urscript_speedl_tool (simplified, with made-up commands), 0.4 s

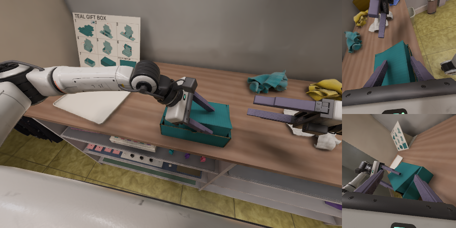R 266 293 261, -87 21 44, 37 87 33, 100. L 132 349 250, 74 68 2, -22 26 -94, 74. Base. Head 11 52. Camera 461, 0 78 62, 100 0 0

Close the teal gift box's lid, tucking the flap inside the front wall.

right: speedl(in_tool([-0.019, -0.024, -0.140, 0.00, 0.00, 0.00]), a=5)
right: rq_move(56)
left: speedl(in_tool([-0.020, 0.027, 0.020, -0.42, -0.01, -0.42]), a=5)
left: rq_move(91)
set_base([0.000, 0.000, 0.000])
set_head([0.00, 0.00])
